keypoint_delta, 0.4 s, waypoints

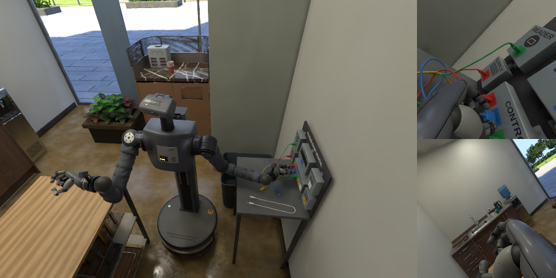R -697 692 558, -86 16 -48, -51 -23 83, 17, tips 17 24 106, 17 69 107, 6 43 74, -10 41 66, -21 39 60. L 518 1045 940, 99 16 -3, -1 -14 -99, 11, tips 15 -30 124, 15 -68 126, 7 -43 71, -10 -41 62, -22 -39 58. Base. Camera 1142, -2 63 78, 100 3 0

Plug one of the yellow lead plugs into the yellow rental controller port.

R499500500502502496497500503t499501500i499500500m500500500r500500500l500500500 L463485501501499494501500506t501505500i500499499m500500503r500500503l500500502
